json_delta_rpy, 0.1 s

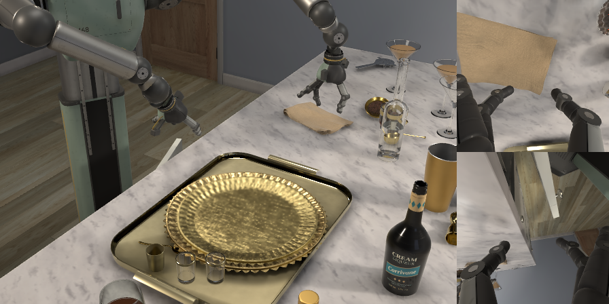R 370 172 55, -36 51 -78, -87 -49 9, 78, tips 0 -49 145, 23 103 129, 0 47 147, -23 102 129. L 503 626 89, 2 0 -100, 94 33 2, 63, tips 0 41 145, 23 -103 129, 0 -40 147, -23 -103 129. Camera 1801 -417 861, -77 40 -50, 46 89 0

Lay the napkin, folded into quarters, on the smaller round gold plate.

{"right": {"grip": 0.63}, "left": {"grip": 0.63}}
